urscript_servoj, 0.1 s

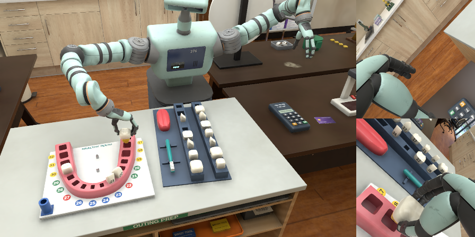R joints 88 89 -73 86 -69 85 86, 532 -344 106, -1 0 -100, 17 99 -1, 34, tips 13 16 104, 18 63 105, 3 63 105. L joints 98 124 -54 116 135 -91 51, 417 414 293, 0 0 -100, -100 0 0, 81, tips 13 10 103, 18 -89 104, 3 -90 105. Torso joints 149. Base. Camera 1347 -363 733, -79 21 -58, 26 97 0
servoj([1.5385, 1.5579, -1.2796, 1.5071, -1.2078, 1.4770, 1.4982]) # right
rq_move(147) # right
set_thumb([0.013, 0.016, 0.104]) # right
set_index([0.018, 0.063, 0.105]) # right
set_middle([0.003, 0.063, 0.105]) # right
servoj([1.7109, 2.1660, -0.9360, 2.0238, 2.3620, -1.5917, 0.8835]) # left
rq_move(0) # left
set_thumb([0.013, 0.010, 0.103]) # left
set_index([0.018, -0.089, 0.104]) # left
set_middle([0.003, -0.090, 0.105]) # left
set_torso([0.149])
set_base([0.000, 0.000, 0.0000])

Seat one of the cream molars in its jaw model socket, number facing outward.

servoj([1.5237, 1.5584, -1.2800, 1.5164, -1.2035, 1.4581, 1.4963]) # right
rq_move(193) # right
set_thumb([0.015, 0.037, 0.099]) # right
set_index([0.017, 0.050, 0.102]) # right
set_middle([0.003, 0.056, 0.103]) # right
servoj([1.7114, 2.1677, -0.9363, 2.0247, 2.3626, -1.5912, 0.8827]) # left
set_base([0.000, 0.000, -0.0001])
